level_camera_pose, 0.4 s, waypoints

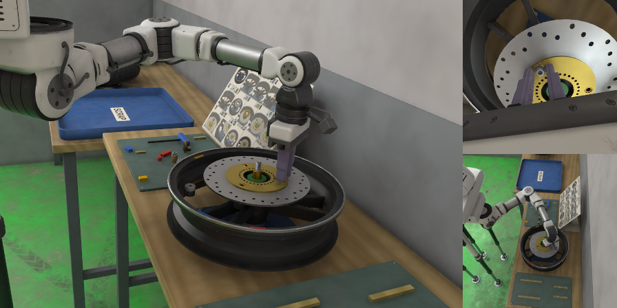R 146 403 846, 0 100 0, -48 0 -88, 21. Base. Camera 541, 3 40 92, 100 -8 0
R536601462500600500452500412021 B500500500

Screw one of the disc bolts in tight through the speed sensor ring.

R536601462500600500536500407021
